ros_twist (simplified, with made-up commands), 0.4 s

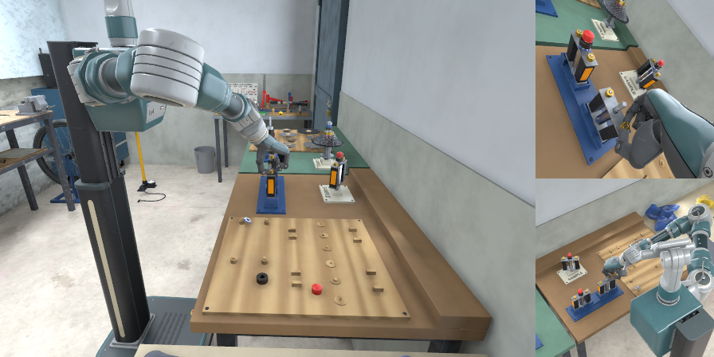R 455 -28 103, -1 0 -100, 80 61 -1, 2, tips 17 34 106, 18 59 108, 7 44 74, -10 40 65, -21 39 59. Base. Camera 498 -869 440, -6 92 -38, 100 7 1

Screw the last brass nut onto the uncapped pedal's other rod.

twist: {linear: {x: -0.004, y: -0.001, z: 0.001}, angular: {x: 0.00, y: -0.01, z: -2.12}}
gripper: {position: 0.000}
thumb: {thumb_x: 0.000, thumb_y: 0.013, thumb_z: -0.007}
index: {index_x: 0.002, index_y: -0.016, index_z: -0.008}
middle: {middle_x: 0.000, middle_y: 0.000, middle_z: -0.010}
ring: {ring_x: 0.000, ring_y: 0.000, ring_z: -0.007}
little: {little_x: 0.002, little_y: 0.000, little_z: -0.006}
cmd_vel: {linear: {x: 0.000, y: 0.000}, angular: {z: 0.000}}
